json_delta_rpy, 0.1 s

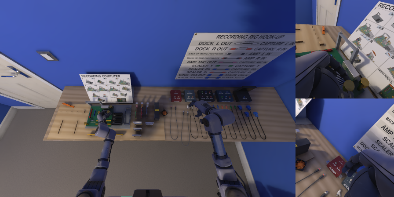R 433 -330 246, 0 0 -100, 96 26 0, 62, tips 15 8 124, 24 85 125, 5 85 125, -11 40 66, -27 38 59. L 463 351 85, 67 -31 -67, -28 -95 16, 9, tips 15 -29 124, 22 -62 125, 5 -45 63, -12 -43 56, -28 -40 51. Base. Head 0 66. Camera 220 0 927, 41 0 -91, 0 -100 0

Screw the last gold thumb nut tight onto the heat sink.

{"right": {"grip": 0.64}, "left": {"grip": 0.00}}
